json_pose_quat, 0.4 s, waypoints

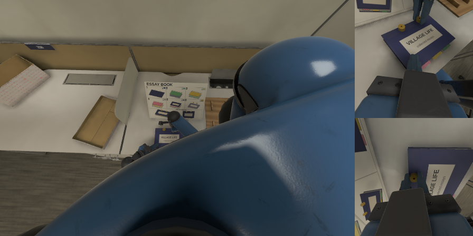R 319 -170 790, 0 0 -100, -92 39 0, 20. L 292 0 791, 14 -81 -56, -99 -17 -1, 0. Base. Head -34 66. Camera 78 -32 1635, 33 -22 -92, -56 -83 0
{"right": {"position": [0.319, -0.170, 0.790], "rotation": [0.002, -0.554, 0.832, 0.001], "gripper": 0.020}, "left": {"position": [0.292, 0.000, 0.791], "rotation": [0.298, 0.676, -0.570, 0.359], "gripper": 0.000}, "base": [0.000, 0.000, 0.000], "head": [-0.593, 1.160]}

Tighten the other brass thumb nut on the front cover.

{"right": {"position": [0.318, -0.170, 0.789], "rotation": [0.002, -0.210, 0.978, 0.000], "gripper": 0.030}, "left": {"position": [0.291, 0.000, 0.788], "rotation": [0.297, 0.679, -0.571, 0.354]}, "head": [-0.591, 1.160]}
